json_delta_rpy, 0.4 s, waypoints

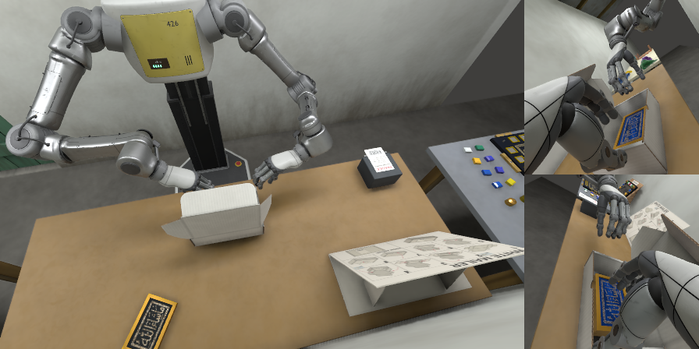R 538 20 129, -4 15 -99, 38 92 13, 87, tips 10 -1 134, 25 103 136, 7 103 135, -11 104 131. L 548 252 133, 17 -51 -84, -25 81 -54, 48, tips 13 -19 134, 24 -83 136, 7 -83 135, -11 -83 131. Base. Camera 1005 153 877, -54 11 -83, 20 98 0

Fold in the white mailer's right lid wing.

{"right": {"position": {"x": 55.2, "y": -110.6, "z": 19.4}, "rotation": {"roll": 8.2, "pitch": 4.8, "yaw": -14.1}, "thumb": {"thumb_x": 0.1, "thumb_y": -0.1, "thumb_z": 0.0}, "middle": {"middle_x": -0.3, "middle_y": 0.1, "middle_z": -0.1}, "ring": {"ring_x": 0.0, "ring_y": 0.3, "ring_z": 0.0}}, "left": {"position": {"x": -15.7, "y": -117.1, "z": -9.3}, "rotation": {"roll": 20.1, "pitch": 6.3, "yaw": -1.1}, "thumb": {"thumb_x": -0.1, "thumb_y": -0.2, "thumb_z": 0.0}, "index": {"index_x": 0.8, "index_y": -0.3, "index_z": -0.4}, "middle": {"middle_x": 0.0, "middle_y": -0.1, "middle_z": 0.0}}, "base": {"forward": -0.1, "left": 0.0, "turn_left": 0.0}}
